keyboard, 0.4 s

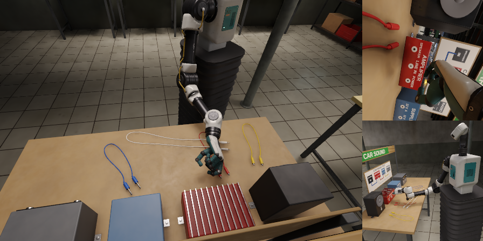R 108 621 301, -65 43 -62, 64 -11 -76, 18, tips 17 24 106, 17 70 107, 6 44 74, -10 40 66, -22 38 60. Base. Camera 716, 3 74 67, 100 -3 0

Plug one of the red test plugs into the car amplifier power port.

> d11 f11 w8 k2 e19 l27
